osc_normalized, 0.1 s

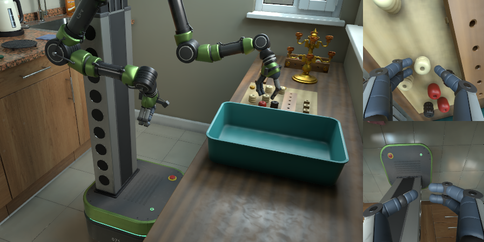R 141 -146 743, -13 -1 -99, 6 -100 0, 19, tips 0 -19 130, 12 18 131, -12 17 130. L 580 226 808, 0 0 -100, 87 -49 0, 44, tips 0 31 146, 12 -31 147, -12 -30 147. Base. Camera 680 -1215 1376, -30 83 -46, 94 35 3

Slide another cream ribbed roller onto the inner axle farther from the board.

[0.000, 0.000, 0.000, 0.000, 0.000, 0.000, 0.69, 0.000, 0.000, 0.000, 0.000, 0.000, 0.000, 0.000, 0.000, 0.000, 0.001, 0.001, -0.009, 0.000, 0.000, 0.000, 0.45, 0.000, -0.007, 0.000, 0.000, 0.015, 0.000, 0.000, 0.009, 0.000, 0.000, 0.000, 0.000]
